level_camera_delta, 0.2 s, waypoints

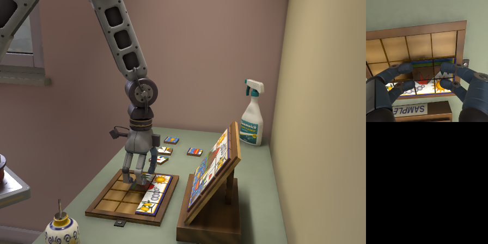R -102 435 820, 0 100 0, 25 0 97, 50, tips 18 -33 132, 18 33 132, -18 33 132, -18 -32 131. Base. Camera 1242, 1 31 95, 100 -4 0

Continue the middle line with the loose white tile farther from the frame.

R509492541500526500501t500500500i500500500m500500500r500499501 B500500500
